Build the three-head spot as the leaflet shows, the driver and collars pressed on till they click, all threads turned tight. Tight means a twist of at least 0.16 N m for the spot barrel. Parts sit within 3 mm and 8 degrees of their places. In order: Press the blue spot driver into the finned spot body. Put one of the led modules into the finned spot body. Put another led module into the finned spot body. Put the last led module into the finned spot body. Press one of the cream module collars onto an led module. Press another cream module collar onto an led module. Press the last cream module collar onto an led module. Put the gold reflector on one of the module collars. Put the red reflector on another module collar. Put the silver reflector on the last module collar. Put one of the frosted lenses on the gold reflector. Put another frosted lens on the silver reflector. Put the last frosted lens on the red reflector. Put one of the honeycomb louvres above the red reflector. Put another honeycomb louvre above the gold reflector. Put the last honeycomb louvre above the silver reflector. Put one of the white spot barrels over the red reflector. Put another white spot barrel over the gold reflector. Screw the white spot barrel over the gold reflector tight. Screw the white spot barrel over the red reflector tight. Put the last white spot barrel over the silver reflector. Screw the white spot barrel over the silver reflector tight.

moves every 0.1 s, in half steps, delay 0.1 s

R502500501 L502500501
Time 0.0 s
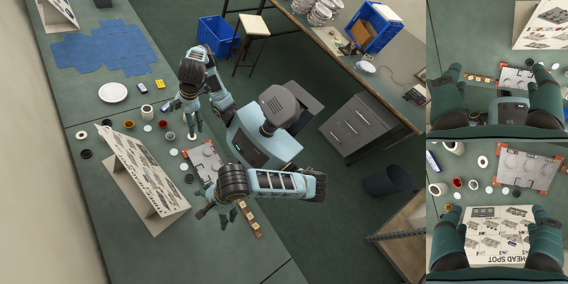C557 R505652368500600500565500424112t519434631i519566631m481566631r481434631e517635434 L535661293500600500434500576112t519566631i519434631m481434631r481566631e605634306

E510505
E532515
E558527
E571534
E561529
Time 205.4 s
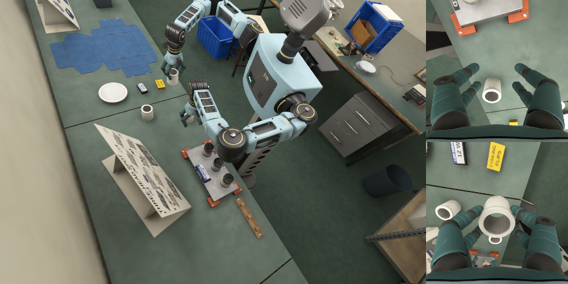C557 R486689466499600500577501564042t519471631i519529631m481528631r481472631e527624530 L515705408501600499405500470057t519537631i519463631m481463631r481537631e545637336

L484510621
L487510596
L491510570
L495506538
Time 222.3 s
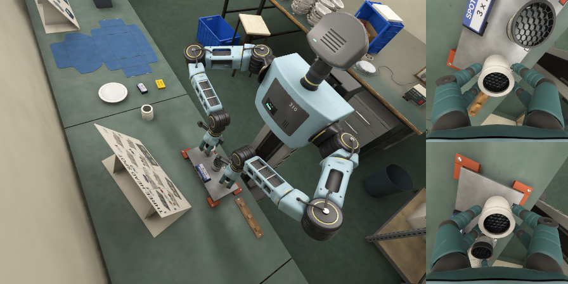C557 R539712376500600500552500585049t519467631i519532631m481533631r481467631e510644445 L561712338501600500541500591048t519533631i519468631m481467631r481532631e603629280

R502500501500364500500 L502500501500364500500
R502498501500364500500 L502500501499364502500e503510499
R502498501500364500500 L503500502500366500500m500503500
R502498501500364500500 L501498503500366500500
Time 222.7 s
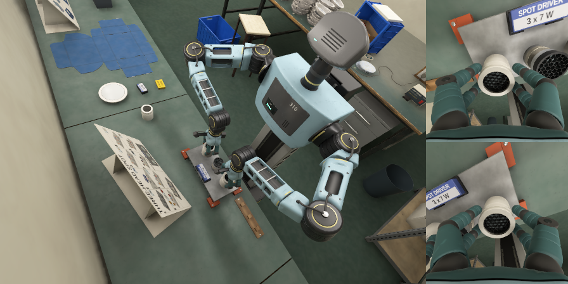C557 R539712376500600500477500597049t519467631i519532631m481533631r481467631e510640445 L561712338501600500464500593049t519533631i519467631m481468631r481532631e604632280

R502500501500364500500 L502498501500364500500
R502500501500364500500e496480495 L502498501500364500500
R502500501498364499500 L502500501500364500500i500501500
R502500501500364500500 L502500501500364500500m500501499e502512501
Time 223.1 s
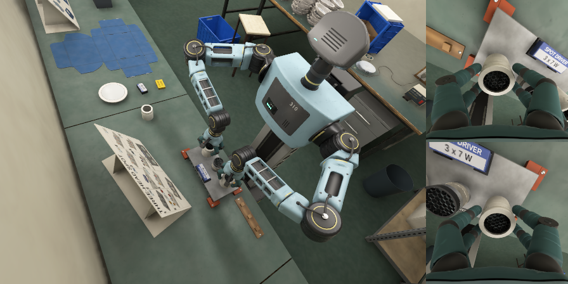C557 R539712376500600500421500561049t519467631i519532631m481533631r481467631e509638443 L561712338500600500413500550049t519533631i519467631m481469631r481532631e605634279

R502498501500364500500 L502500501500364500500m500500499
R502498501500366500500 L502500501500364500500m500499500
R502498501500366500500 L502500501500364500500
R502500501500364500500 L502498501500364500500m500498500r500501500
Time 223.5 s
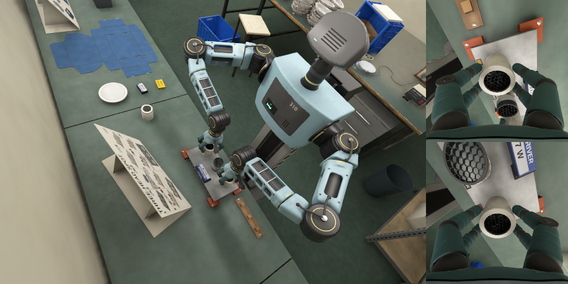C557 R539712376500600500403500477049t519467631i519533631m481533631r481467631e509634442 L561712338500600500407500464049t519533631i519468631m481470630r481532631e606637279

R500500500500364500500e498480492 L502498501500364500500e504516500
R500500500500364500500 L502498501500366500500i500499500
R502500501500364500500 L502500501500366500500m500499500
R502498501500364500500 L502500501500364500500
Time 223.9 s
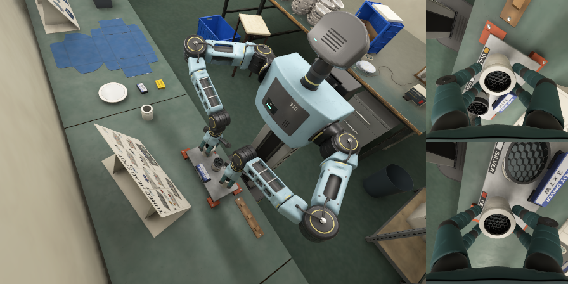C557 R539712376500600500447500415049t519467631i519533631m481533631r481467631e509632441 L561711338500600500459500409049t519533631i519468631m481468630r481533631e607640279

R502498501500372500500 L501500503502372501500e504514500
R502498501500408500500 L502500501502408501500
L502500501500450500500
hold
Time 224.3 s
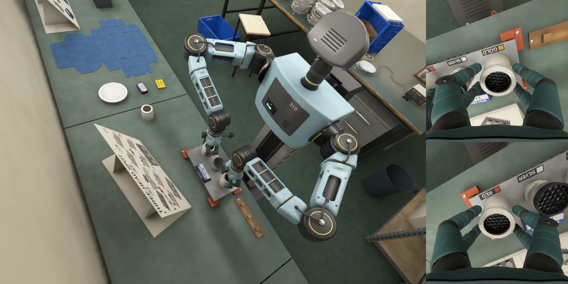C557 R539712376500600500517500401049t519467631i519533631m481533631r481467631e509630440 L561712338500600500529500404049t519533631i519467631m481468630r481533631e608643279

L502498501500496500500
hold
hold
Rt500505500i500495500m500495500r500505500 Lt499495500i500505500m500504500r500495500
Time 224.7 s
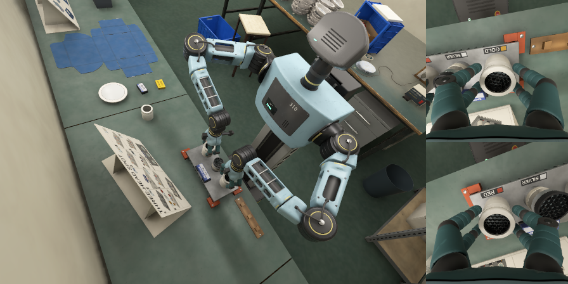C557 R539712376500600500524500403049t519467631i519533631m481533631r481467631e509629440 L561712338500600500537500407049t519533631i519467631m481468630r481533631e608643279

hold
Rt500505500 Lt500499500m500505500r500499500
Rt500500499i500495500m500501500r500499500 Lt500501500i500501500m500504500r500501500
Rt500504499i500495499m500494499r500506499 L501500503t500497500i500504500r500495499
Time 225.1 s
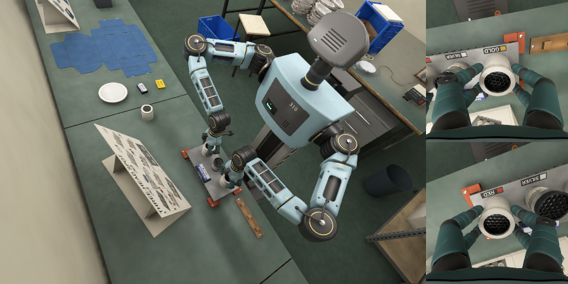C557 R539712376500600500524500403043t519471631i519530631m481531631r481469631e509629440 L561711338500600500537500407045t519531631i519470631m481470631r481532631e608643279

Rt500508498i500489498m500487498r500513498 Lt500492499i500510499m500509499r500487498
Rt500512498i500484496m500481496r500518496 Lt500487498i500516497m500515497r500480496
Ri500484496m500483496 Li500516496m500515496
R502500501500522500500 L501500503500524500500
R502500501500564500500 L501500503500566500500
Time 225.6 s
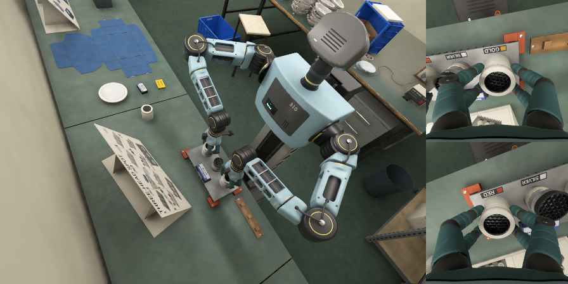C557 R539712376500600500524500403040t519472631i519528631m481529631r481471631e509630440 L561712338500600500537500407041t519530631i519472631m481472631r481530631e608643279

R501500503500604500500 L501500503500604500500
R501500503500626500500e501510503 L501500503500626500500
R501500503500634500500 L501500503499634502500
R501500503500636500500 L501500503499636502500
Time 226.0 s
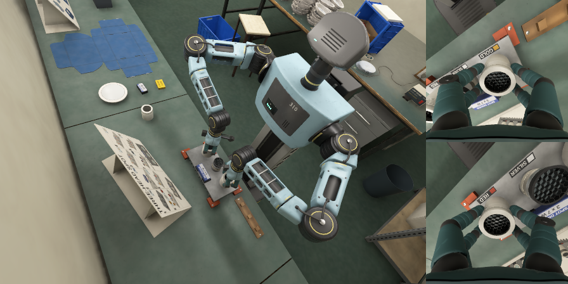C557 R539712376500600500477501403039t519472631i519528631m481529631r481471631e509631441 L561712338500600500491500400041t519529631i519472631m481472631r481530631e608641279

R501500503500636500500 L501500503499638502500e493480500
R501500503500636500500 L501500503498638499500
R501500503500636500500 L501500503498638499500
R501500503500636500500 L501500503500636500500
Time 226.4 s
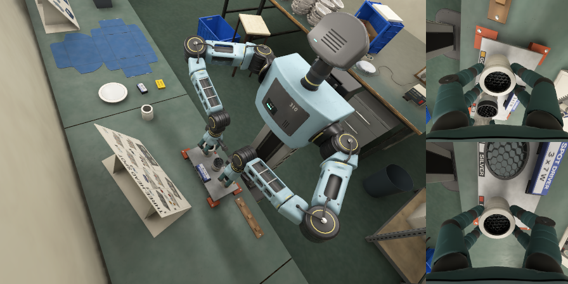C557 R539712375500600500421501439039t519472631i519528631m481529631r481471631e509633442 L561712338500600500430500429041t519529631i519472631m481472631r481530631e607638279

R501500503500636500500 L501500503500636500500e493478500
R502500504500636500500 L500500504499636502500
R502500504500636500500 L500500504499636502500
R502500504500636500500e501512505 L500500504500636500500
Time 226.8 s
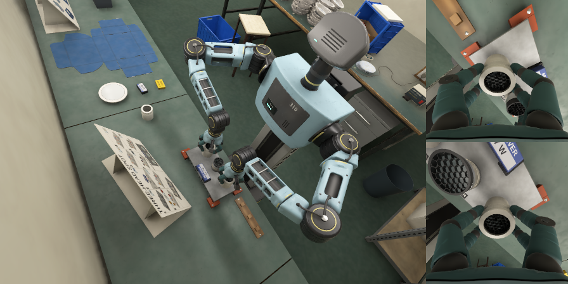C557 R538712375501600500403500523039t519472631i519528631m481529631r481471631e509636443 L561712337500600500400500509041t519529631i519472631m481472631r481529631e606635279

R502500504500636500500 L500500504500636500500
R503500502500636500500 L501500503500638500500
R503500502500636500500 L502500504499638502500
R503498502500636500500 L502500504500638500500
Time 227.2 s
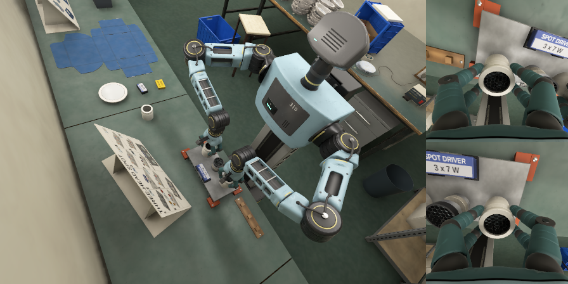C557 R538712375500600500447500585039t519472631i519528631m481529631r481471631e510639444 L561712337501600500436500577041t519528631i519471631m481471631r481529631e604633280

R503500502500636500500 L501500503500636500500i501517496m501516496r501485496e491480504
R503500502500636500500 L501500503500636500500
R503500502500634500500e503516502 L501500503500636500500
R503498502500634500500 L501500503500636500500
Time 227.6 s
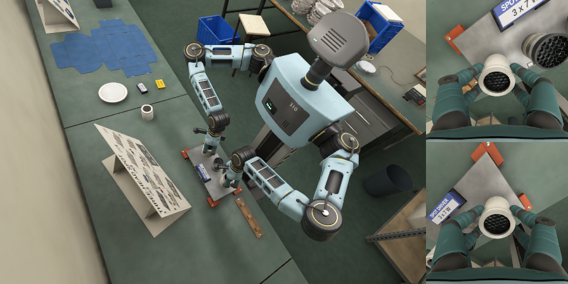C557 R538712376500600500523500597039t519472631i519528631m481529631r481471631e510642445 L561712337501600500510500599041t519528631i519471631m481471631r481528631e603630280

R503498502500636500500 L501500503500636500500
R502500501500636500500 L501500503500636500500
R502500501500636500500 L501500503500636500500
R502500501500636500500 L501500503500636500500
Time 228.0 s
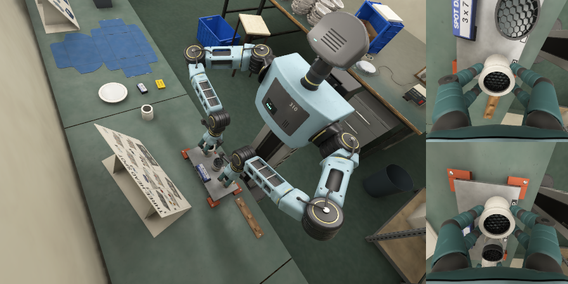C557 R538712376500600500585500553039t519472631i519528631m481529631r481471631e511645446 L561712337500600499578500563041t519528631i519471631m481471631r481529631e603628281

R502500501500636500500e504516500 L501500503500634500500e492484505
R502500501500636500500 L501500503500634500500
R502500501500636500500 L502500504500636500500
R502500501500636500500 L502500504500636500500i501517495m501516496r501485496
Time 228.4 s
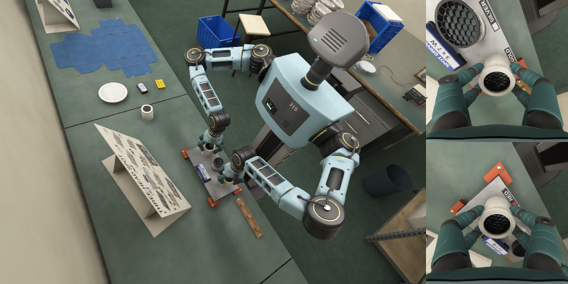C557 R539712376500600500597500477039t519472631i519528631m481529631r481471631e512649447 L561712337500600500600500490040t519528631i519471631m481471631r481529631e602626281

R502500501500612500500 L502500504500612500500
R502500501500570500500 L501500505500570500500i501517496m501516496r501485496
L502500504500532500500i501517496m501516496r501484496
Li501516496m501516496r501484496
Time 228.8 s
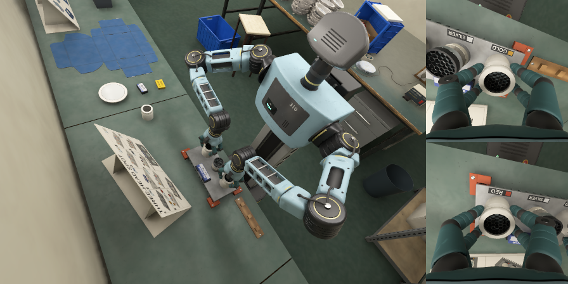C557 R539712376500600501562501422039t519472631i519528631m481529631r481471631e513652447 L561712337500600500572500431040t519528631i519472631m481472630r481529631e601624282

Li501516496m501515497r501484496
Li501516496m501515497r501484496
Rt499507498i500488497m500488497r500512497 Lt499493498i501512497m501512497r501488497
Rt500502499i500496499m500496499r500504499 Lt500498499i500504499m500504499r500496499
Rt500499500i500501500m500501500r500499500 Lt500501500i500499500m500499500r500501500
Rt500497500i500503500m500503500r500497500 Lt500503500i500497500m500497500r500503500
Rt500497500i500503500m500503500r500497500 Li500497500m500497500
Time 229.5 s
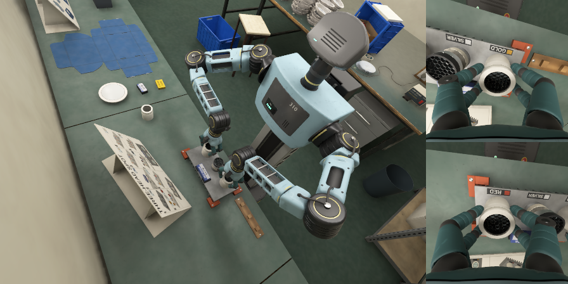C557 R539712376500600501560500420041t519471631i519529631m481530631r481470631e513652447 L561712337500600500569500428042t519529631i519471631m481471631r481530631e601624282

hold
R502498501500494500500i500502500m500502500 L501498503500492500500r500501500
R502498501500458500500t500499500m500501500 L501498503500456500500
R502498501500414500500 L500498500500414500500e500504500
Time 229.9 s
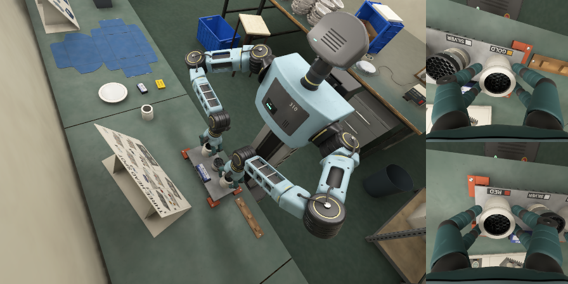C557 R539712376500600501560500420047t519468631i519532631m481533631r481468631e513652447 L561712338500600500570500428047t519532631i519468631m481468631r481533631e601624282

R502500501499382502500 L502500501500382500500
R502500501499368502500t500499500e491474495 L502500501500368500500
R502498501500366500500 L502500501500364500500
R502498501500364500500 L501498498500364500500r500499500
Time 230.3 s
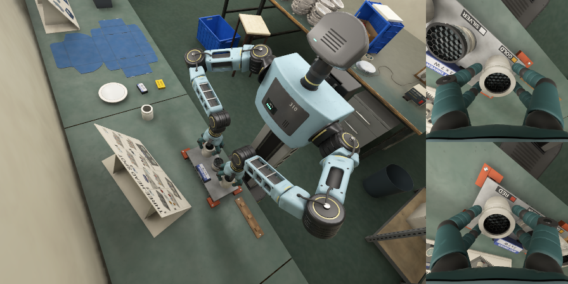C557 R539712376499600500594501465048t519468631i519532631m481533631r481467631e512650447 L561712338500600500597500477047t519532631i519468631m481468631r481534631e601625282

R502498501500364500500 L501498498500364500500
R502500501500364500500 L503500499500364500500e504512498
R502498501500364500500 L502500501500364500500
R502500501500364500500 L503500502500364500500
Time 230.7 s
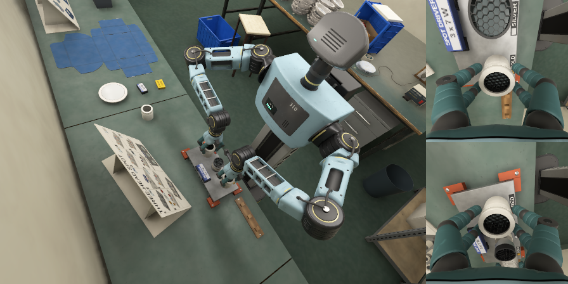C557 R539712376500600500591500541049t519467631i519532631m481533631r481467631e511646446 L561712338501600500585500553048t519532631i519468631m481468631r481533631e602628281

R502498501500364500500e494476494 L502500501500364500500
R502500501500364500500 L502498501499364502500
R502498501500364500500 L502498501499364502500
R502500501500364500500 L503500502499364502500e503512499
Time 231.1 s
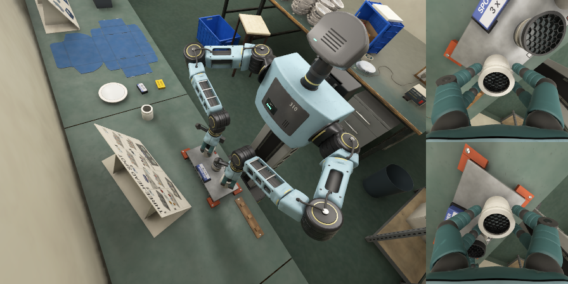C557 R539712376500600500544500590049t519467631i519532631m481533631r481467631e510642445 L561712338501600500532500595048t519532631i519468631m481467631r481533631e603630280

R502498501499364502500 L502500501502364501500
R502500501499364502500 L502500501502364501500
R502498501500364500500 L502500501500364500500
R502500501500364500500e496478495 L501498503500366500500
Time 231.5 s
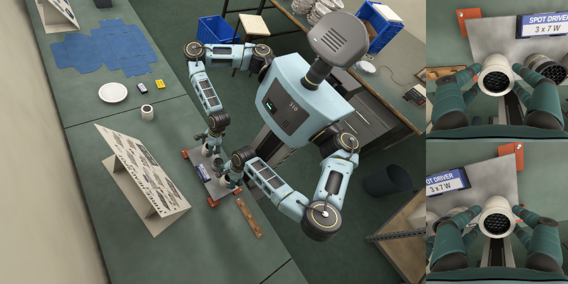C557 R539712376500600500468500595049t519467631i519532631m481533631r481467631e510640444 L561712338500600500455500589048t519532631i519468631m481467631r481533631e605632280

R502498501500366500500 L502500501500366500500e502514501
R502500501500366500500 L502498501500364500500
R502498501500364500500 L502500501500364500500
R502500501500364500500 L502500501500364500500
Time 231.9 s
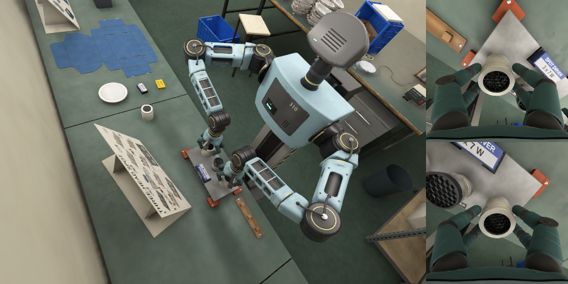C557 R539712376500600500410500544049t519467631i519532631m481533631r481467631e509636443 L561712338500600500405500532048t519532631i519467631m481468631r481533631e605635279

R500498500500364500500 L502500501500364500500e505516499
R502500501500364500500 L502500501500364500500t500501500
R502498501500364500500 L502498501502364501500
R502498501500364500500e499482495 L502498501500364500500
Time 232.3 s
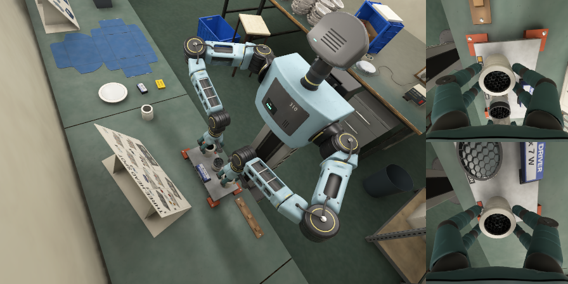C557 R539712376500600500405500468049t519467631i519533631m481533631r481467631e509634442 L561712338500600500410500455048t519532631i519467631m481468631r481533631e606638279

R502498501500364500500 L502498501500364500500i500499500m500499500
R502500501500364500500 L501500503500364500500
R502500501500364500500 L502500501500364500500e504516500
R502500501500372500500 L502500501502372501500
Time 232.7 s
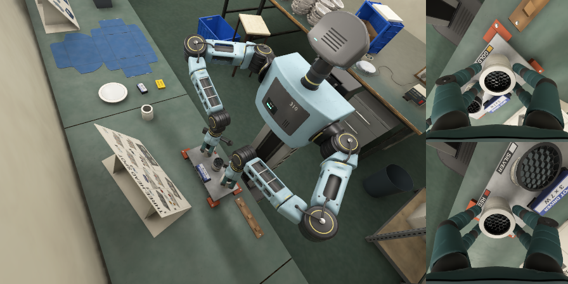C557 R539712376500600500465500406049t519467631i519533631m481533631r481467631e509631441 L561712338500600500478500402049t519533631i519467631m481467631r481533631e607641279

R502498501500408500500 L502500501502408501500
hold
hold
L502498501500496500500
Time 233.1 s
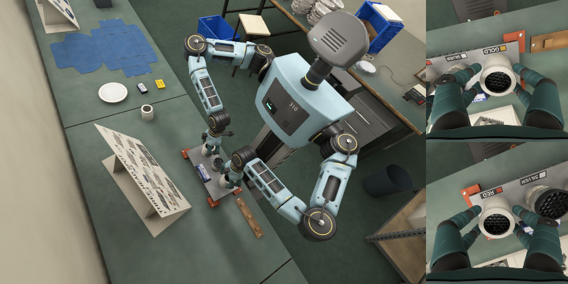C557 R539712376500600500521500402049t519467631i519533631m481533631r481467631e509630440 L561712338500600500534500406050t519533631i519467631m481467631r481533631e608643279

hold
hold
hold
Rt500505500i500495500m500495500r500505500 Lt499495500i500505500m500505500
hold
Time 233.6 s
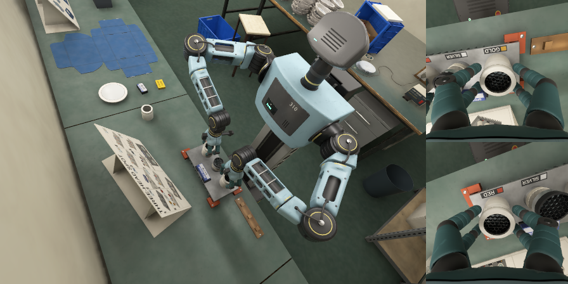C557 R539712376500600500524500403049t519467631i519533631m481533631r481467631e509630440 L561712338500600500537500407050t519533631i519467631m481467631r481533631e608643279

hold
Rt499500500i500500501m500499500r500501500 Lt500501500i500505500m500504500
Rt500504500i500494499m500493499r500507499 Lt500498500i500503500r500496500
Rt500508498i500487497m500487497r500514497 Lt500493499i500509498m500509498r500489498
Rt500511498i500482496m500482496r500518496 Lt500488498i500514497m500514497r500483497
Lt500488497i500516496m500516496r500483496
R502500501500522500500i500484496 L502500501500524500500
